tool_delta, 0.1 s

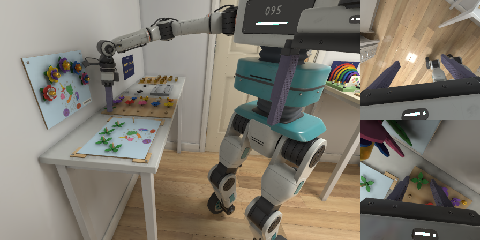R -328 325 780, -8 100 -3, -30 0 96, 65. L 212 135 227, 0 100 0, -54 0 84, 128. Base. Camera 352, 1 45 89, 100 -2 0

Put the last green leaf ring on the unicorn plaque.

R501500500500500501491 B500500500
